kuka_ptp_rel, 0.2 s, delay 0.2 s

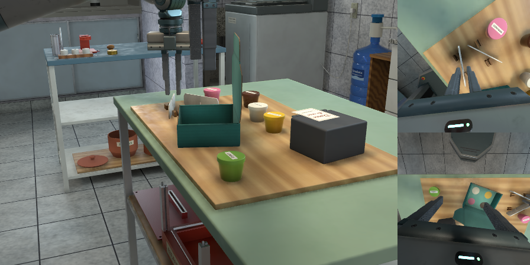R joints 107 17 -88 90 -74 97 -106, 598 -18 220, 0 0 -100, 0 100 0, 128. L joints 117 49 -123 107 103 -73 126, 580 313 78, 0 0 -100, 97 -26 0, 20. Torso joints 615. Base. Camera 403 -947 377, 18 93 -32, 98 -20 -2

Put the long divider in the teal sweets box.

L: PTP_REL {A1 -1.47, A2 -0.01, A3 -0.21, A4 -0.01, A5 -1.26, A6 1.10, A7 0.35}
